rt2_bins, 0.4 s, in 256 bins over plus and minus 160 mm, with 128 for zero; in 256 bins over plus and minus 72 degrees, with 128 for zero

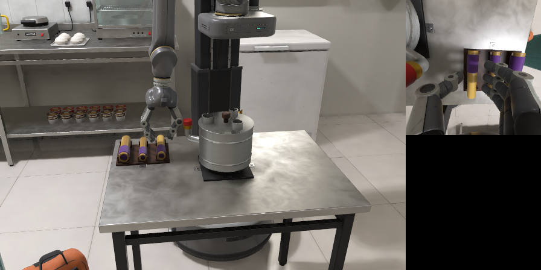R 354 -369 90, 11 -9 -99, -18 -98 7, 42, tips 0 -34 176, 30 31 178, 0 32 178, -30 31 178. Camera 1548 -587 663, -86 27 -43, 30 95 0

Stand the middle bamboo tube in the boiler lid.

0 131 127 103 128 128 128 183 128 128 128 128 128 128 128 128 128 128 128 128
